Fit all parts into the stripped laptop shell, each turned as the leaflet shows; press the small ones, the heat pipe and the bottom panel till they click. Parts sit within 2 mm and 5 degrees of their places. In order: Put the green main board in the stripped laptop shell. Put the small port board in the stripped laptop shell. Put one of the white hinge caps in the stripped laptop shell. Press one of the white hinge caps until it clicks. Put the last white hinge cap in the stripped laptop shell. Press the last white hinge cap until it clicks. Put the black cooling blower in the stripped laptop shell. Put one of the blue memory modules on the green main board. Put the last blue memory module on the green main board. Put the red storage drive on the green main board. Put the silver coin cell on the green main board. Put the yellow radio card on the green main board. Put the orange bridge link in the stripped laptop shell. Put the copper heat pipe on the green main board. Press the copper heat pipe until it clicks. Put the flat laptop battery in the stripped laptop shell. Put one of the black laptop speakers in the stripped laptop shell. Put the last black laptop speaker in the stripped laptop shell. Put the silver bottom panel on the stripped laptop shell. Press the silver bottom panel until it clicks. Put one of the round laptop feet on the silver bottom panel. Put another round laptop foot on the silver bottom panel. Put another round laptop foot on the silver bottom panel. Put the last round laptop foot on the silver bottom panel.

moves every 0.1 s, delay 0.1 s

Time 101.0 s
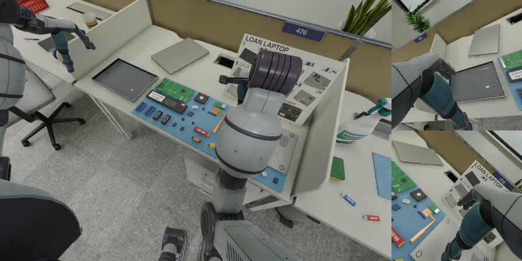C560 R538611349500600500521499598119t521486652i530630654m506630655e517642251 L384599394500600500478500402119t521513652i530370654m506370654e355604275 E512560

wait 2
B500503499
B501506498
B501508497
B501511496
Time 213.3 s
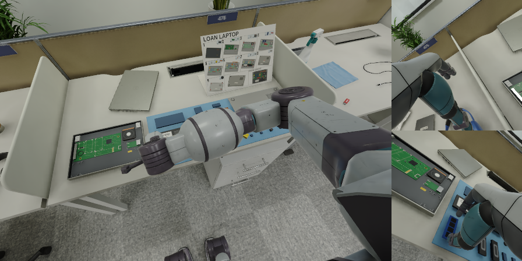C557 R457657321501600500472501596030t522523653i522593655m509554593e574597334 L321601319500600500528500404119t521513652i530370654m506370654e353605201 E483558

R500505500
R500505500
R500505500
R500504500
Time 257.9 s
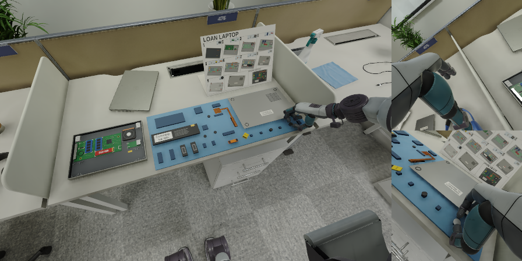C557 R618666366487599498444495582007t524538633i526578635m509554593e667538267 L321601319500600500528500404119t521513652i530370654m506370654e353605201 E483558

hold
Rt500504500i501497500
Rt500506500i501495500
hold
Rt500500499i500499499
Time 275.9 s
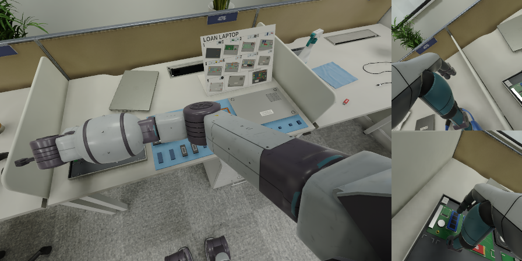C557 R375655328488599503474494596067t522500655i522622655m509554591e503600322 L321601319500600500528500404119t521513652i530370654m506370654e353605201 E483558

Rt500488498i500508498
Rt500494498
Rt499497499
R508499500500501500500t499505501i499497501
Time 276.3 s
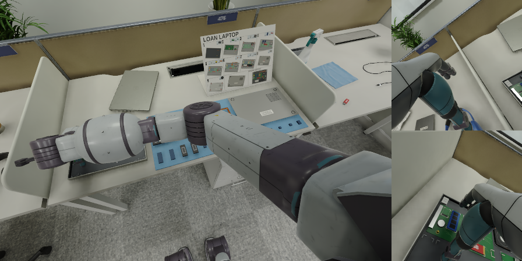C557 R375655328488599503474494596084t522487652i522629653m509554593e503600322 L321601319500600500528500404119t521513652i530370654m506370654e353605201 E483558

R521497502500503500500t500510501i500495501e516502508
R536496504500505499500t500513501i500492501e527503511
R547496505499507499500t500511500i500491501e535505512
R553497505499508499500t500511500i500490500e540507511
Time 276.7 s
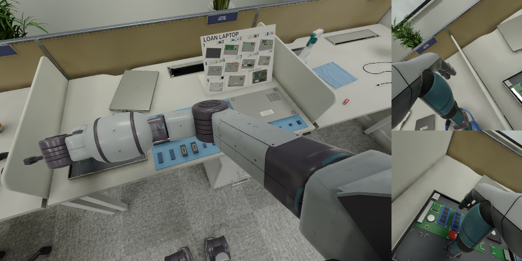C557 R388654329488599504481494598066t522501653i522619655m509554593e514602326 L321601319500600500528500404119t521513652i530370654m506370654e353605201 E483558

R556500505499508498500t500511500i500490500e542507510
R557500506499508498500t500511500i500490500e543506509
R557499506499508498500t500511500i500490500e543505507
R557499506499508498500t500510500i500489500e543504505
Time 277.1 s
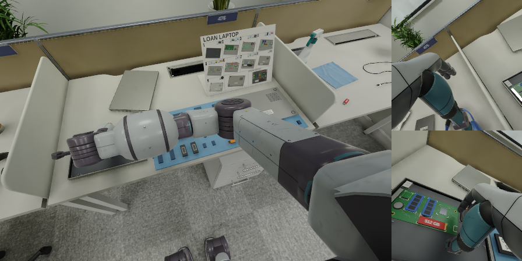C557 R412653331490599504492495600046t522514653i522606655m509554593e533605330 L321601319500600500528500404119t521513652i530370654m506370654e353605201 E483558

R556498506499508498500t500509500i500489500e543503504
R557499506499508497500t500508500i500489500e543502502
R557500506499509497500t500508500i501490500e544502501
R556499506499509498500t500509500i501490500e545500500
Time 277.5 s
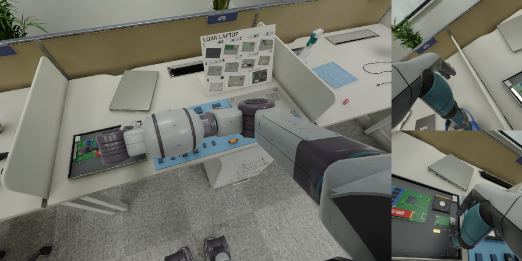C557 R436653334492600504504496600028t522525653i522592655m509554593e552606331 L321601319500600500528500404119t521513652i530370654m506370654e353605201 E483558

R556500506499508498500t500509500i501489500e546499498
R557499506499508498500t500510500i501489500e547497497
R557499506499508498500t500503499i500496499e547496495
R557499506499508498500t501515496i502485496m500500497e548495493
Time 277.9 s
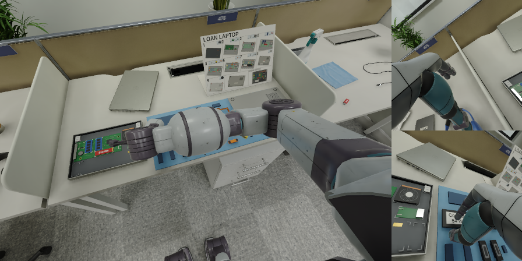C557 R460652336494600504515497599011t522535653i523580655m509554593e572605329 L321601319500600500528500404119t521513652i530370654m506370654e353605201 E483558

R557499506499509498500t500501500i500498500m499500500e548492492
R556499506499509498500t500500501e548490491
R556499506499508498500t500505499i500496499m499500500e549489489
R557499506499508499500t500498501i500502501m500500501e549487487
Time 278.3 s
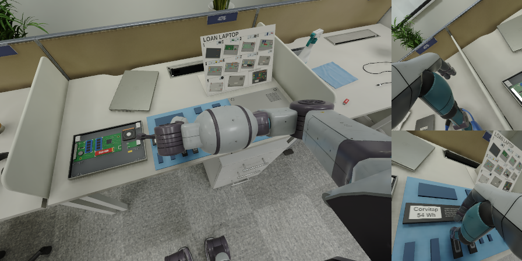C557 R484652339496600504527498596004t522540653i524575654m508554592e593601325 L321601319500600500528500404119t521513652i530370654m506370654e353605201 E483558

R557499506499508499500t499498501e549485485
R556498507499508499500e548482484
R556499506498508498500t500499500e547480482
R556500506498508498500e546478480
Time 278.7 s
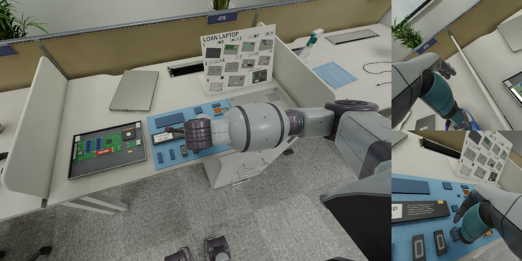C557 R508651341497600502538499592007t521538653i524578655m508554593e614593318 L321601319500600500528500404119t521513652i530370654m506370654e353605201 E483558

R555499507499508499500e545475479
R555499507499508499500e544473478
R556498507499508499500e542471477
R556499508499508499500e540469476
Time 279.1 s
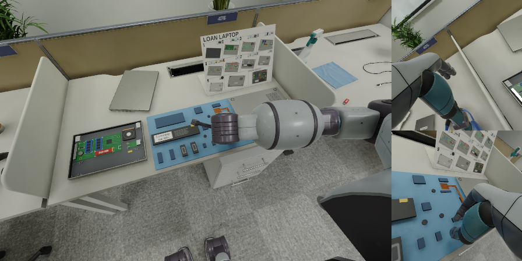C557 R531651344498600501549500587007t521538653i524578655m508554593e633582308 L321601319500600500528500404119t521513652i530370654m506370654e353605201 E483558

R556501507499508499500e538468474
R554502505499508499500e534468474
R551504504499508499500e529470476
R541508503499506499500
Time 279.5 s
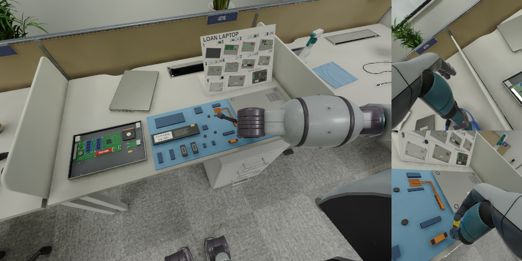C557 R554652346499600500558501581007t521538653i524578655m508554593e647569298 L321601319500600500528500404119t521513652i530370654m506370654e353605201 E483558

R528513501499504500500
R515513500500503500500
R506507501
hold
